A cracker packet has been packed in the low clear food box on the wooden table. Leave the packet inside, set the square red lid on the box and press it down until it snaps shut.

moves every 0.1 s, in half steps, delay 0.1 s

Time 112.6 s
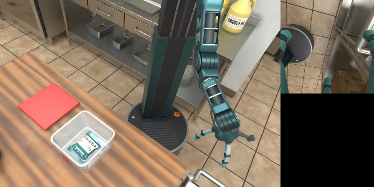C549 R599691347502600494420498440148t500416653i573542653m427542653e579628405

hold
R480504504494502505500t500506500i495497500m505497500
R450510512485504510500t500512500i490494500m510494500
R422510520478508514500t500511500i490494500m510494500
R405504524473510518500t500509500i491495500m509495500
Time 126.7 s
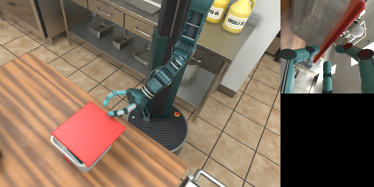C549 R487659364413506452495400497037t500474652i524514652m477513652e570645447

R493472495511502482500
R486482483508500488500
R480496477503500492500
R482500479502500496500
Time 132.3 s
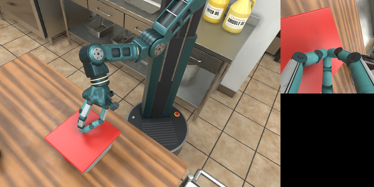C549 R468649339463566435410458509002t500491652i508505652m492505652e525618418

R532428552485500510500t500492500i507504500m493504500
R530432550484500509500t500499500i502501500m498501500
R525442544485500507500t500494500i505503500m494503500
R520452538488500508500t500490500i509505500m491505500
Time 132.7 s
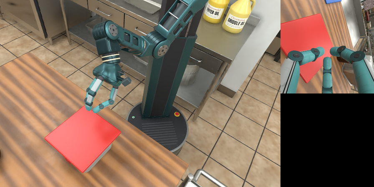C549 R475633350458556428413454515014t500485653i513508652m487508652e530626425

R514470522t500485500i513508500m487508500
R506488510496500501500t500483500i515509500m485509500
Rt500483499i516509500m484509500
R499502498500500500500t500483499i516509500m484509500
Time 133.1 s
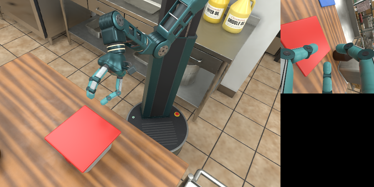C549 R477628354457551426414452517048t500467653i527516652m473516653e531628429

Rt500483500i516509500m484509500
Rt500482500i516509500m484509500
Rt500482500i517510500m484509500
Rt500482500i517510500m484509500
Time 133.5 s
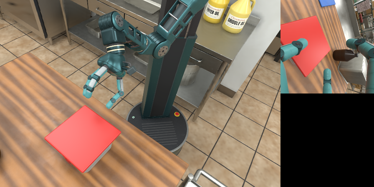C549 R477628354457552426414452517092t500445653i547527653m453527653e531628429

Rt500485500i516509500m484509500
Rt500484500i515509500m484509500
Rt500488500i513508499m486508499
Rt500492500
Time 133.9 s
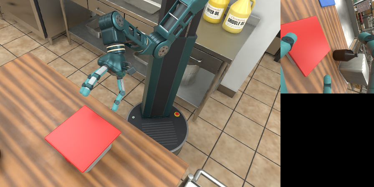C549 R477628354457552426414452517139t500423653i567539653m433539653e531628429

Rt500493500
Rt500496500
Rt500499499
R506506500498502501500
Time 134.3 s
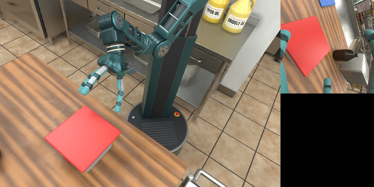C549 R477628354457551426414452517148t500415653i573542652m427542652e531628429

R518520503492508507500t500501500
R532534504486516512500
R542544506482522516500
R546550508480524517500
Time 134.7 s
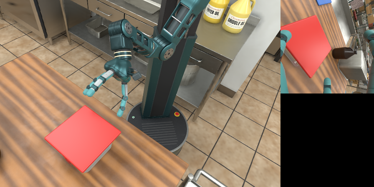C549 R481633355448544427418449527148t500416652i573542652m427542652e539634432

R546554510479524518500
R540560510479522518500
R530572511480522517500
R516572510483520514500
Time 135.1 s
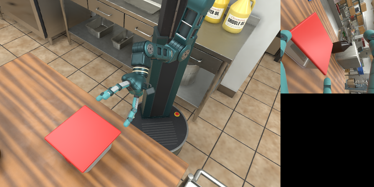C549 R489645357432526432432445548148t500416653i573542652m427542652e560643444

R498554501488514510500
R484532487492508507500
R476512478
R477500480
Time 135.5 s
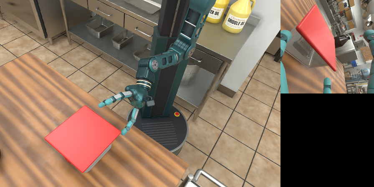C549 R488655356424516437440445558148t500416653i573542652m427542652e568645450

R487492491
R496486498
R501482502
R501484502
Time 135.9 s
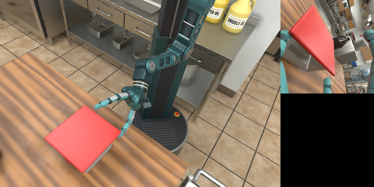C549 R486653354424516437440445558148t500416653i573542652m427542652e565645447

hold
hold
hold
hold
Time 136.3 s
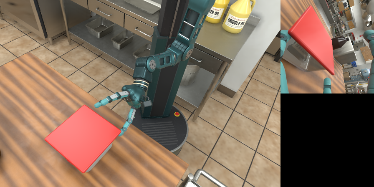C549 R486651354424516437440444558148t500416652i573542652m427542652e565645447

hold
R500504500
R500512500
R502516499
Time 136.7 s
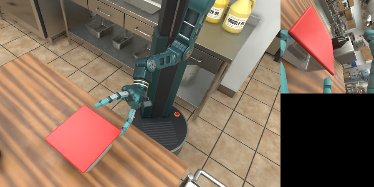C549 R486652354424516437440444558148t500416652i573542652m427542652e565645447

R504514502
R515508511
R527502522
R532488528503500495500
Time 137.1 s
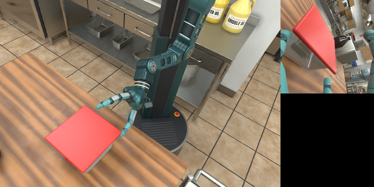C549 R488654356424516437440445558148t500416652i573542652m427542652e566645448

R535474528508500491500
R528456523513500484500
R523444517517500477500
R516434515520500475500
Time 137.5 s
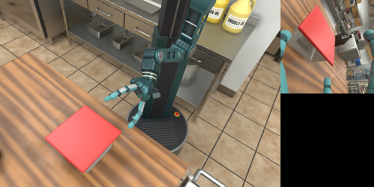C549 R495648361426527438435446554148t500416653i573542652m427542652e570645451

R515434514523500475500
R513440512520502477500
R512450511516502481500
R508472506511500488500
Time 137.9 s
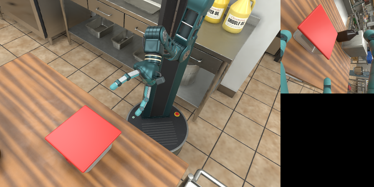C549 R498636364432547444427451547148t500416653i573542652m427542652e561643442

hold
R500498500
hold
hold
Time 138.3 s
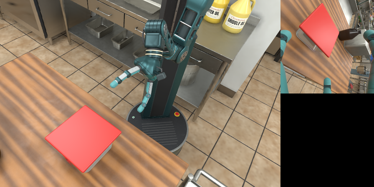C549 R499633365434552445425452545148t500416653i573542652m427542652e556642438

hold
hold
hold
hold
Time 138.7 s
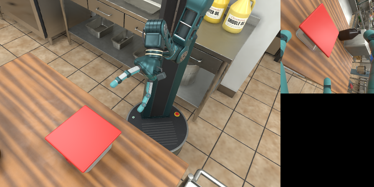C549 R499633365434552445425452545148t500416653i573542652m427542652e556641438

hold
hold
hold
hold
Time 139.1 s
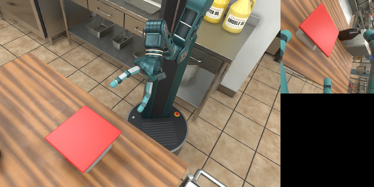C549 R499633365434552445425452545148t500416653i573542652m427542652e556641438

hold
hold
hold
hold
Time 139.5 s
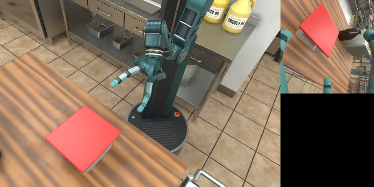C549 R499633365434552445425452545148t500416653i573542652m427542652e556641438

done
